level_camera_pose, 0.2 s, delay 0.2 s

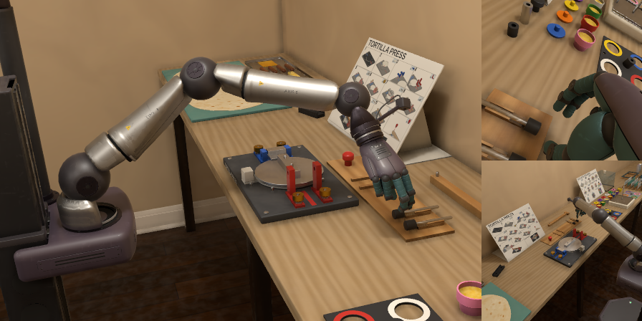R 297 601 1161, 20 98 5, 23 0 -97, 38, tips 15 21 124, 24 73 125, 6 73 125, -10 40 66, -22 39 60. Base. Camera 682, -3 39 92, 100 7 0
R574650540520598505523500403038t500500500i500500500m500500500r500500500l500500500 B500500500

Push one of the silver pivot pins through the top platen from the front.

R580661540520598505523501403038i500499500m500499500
